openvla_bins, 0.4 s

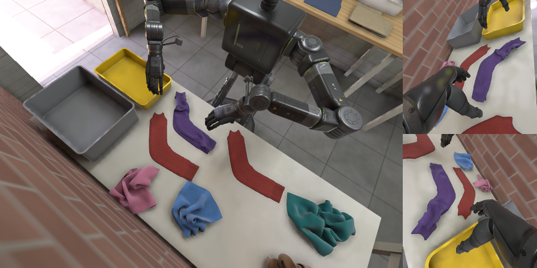R -193 -244 930, -7 43 90, -1 90 -43, 96, tips 15 -10 124, 21 103 125, 4 104 125, -13 104 122, -28 102 103. L 81 -53 836, -7 42 90, 99 -3 10, 89, tips 15 5 124, 21 -99 125, 3 -99 125, -12 -99 122, -27 -99 105. Base. Camera 892, 7 -42 -90

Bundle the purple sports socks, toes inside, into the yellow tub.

170 156 149 127 126 122 255 128 130 128 128 128 129 128 127 128 128 127 128 129 126 129 173 155 108 131 120 110 237 128 128 128 128 128 128 128 128 128 128 128 128 128 128 128 128 128 128
